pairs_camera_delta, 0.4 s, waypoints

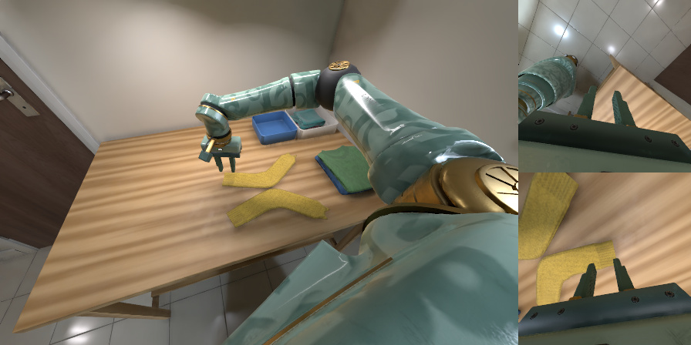R -110 -16 594, 1 65 76, -100 -5 6, 32. L -480 239 213, 0 65 76, -65 -58 49, 30. Base. Head -40 49. Camera 509, 0 -66 -75

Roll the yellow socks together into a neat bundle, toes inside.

R: position x=+2 y=+34 z=+46 rotation rx=+0.4 ry=-0.3 rz=+0.3 | L: position x=+0 y=+0 z=+0 | base forward=+0 left=+0 turn_left=+0.0
